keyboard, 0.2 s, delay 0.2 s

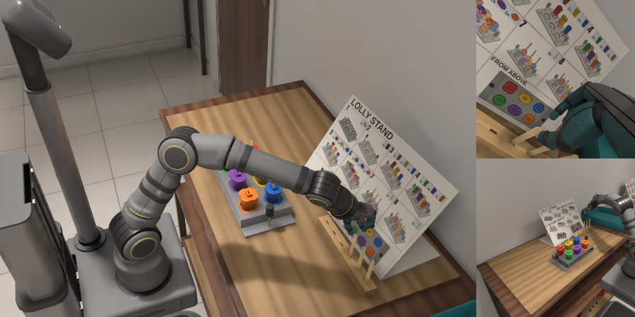R 286 899 733, 5 100 1, 98 -5 21, 11, tips 13 22 104, 13 56 105, 6 37 62. Base. Camera 1046, 0 67 74, 100 0 0

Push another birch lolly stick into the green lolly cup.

> f7 x5 thumb 0 6 0 index 1 -6 -1
